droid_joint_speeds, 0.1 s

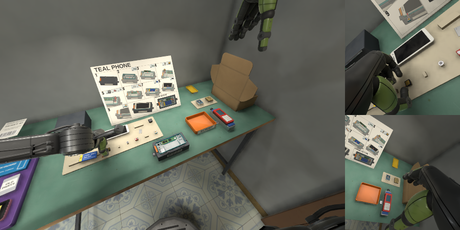R joints -13 134 53 94 -64 83 -142, 421 -254 419, 0 0 -100, 100 0 0, 96, tips 15 -12 123, 21 106 124, 4 106 125, -13 107 122, -28 104 102. L joints 101 55 -112 131 48 -81 101, 435 216 30, 1 0 -100, -95 -31 -1, 12, tips 17 -28 107, 17 -66 108, 7 -44 74, -10 -40 66, -22 -39 59. Torso joints 359. Base. Head -10 42. Camera 104 -13 484, 73 -12 -67, -17 -99 0

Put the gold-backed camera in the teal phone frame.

[0.00, 0.00, 0.00, 0.00, 0.00, 0.00, 0.00, 0.00, 0.000, 0.000, 0.000, 0.000, 0.000, 0.000, 0.000, 0.000, 0.000, 0.000, 0.000, 0.000, 0.000, 0.000, 0.000, -0.02, 0.01, -0.01, 0.00, -0.02, 0.01, 0.01, 0.88, 0.000, 0.000, 0.000, 0.000, 0.000, 0.000, 0.000, 0.000, 0.000, 0.000, 0.000, 0.000, 0.000, 0.000, 0.000, 0.000, 0.000, 0.000, 0.00, 0.00, 0.00]
